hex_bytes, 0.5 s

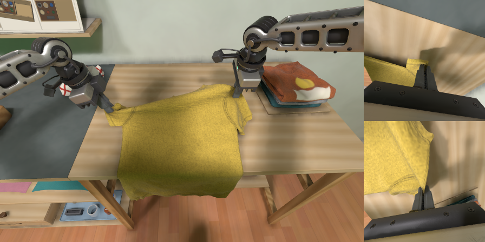R 177 368 458, -1 98 21, -1 -21 98, 3. L -231 388 409, 28 95 14, -8 -12 99, 4. Base. Head 0 48. Camera 1267, 0 74 67, 100 0 0

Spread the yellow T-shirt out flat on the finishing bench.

800800800800800800F86800800800800800800F76E3280280D800800
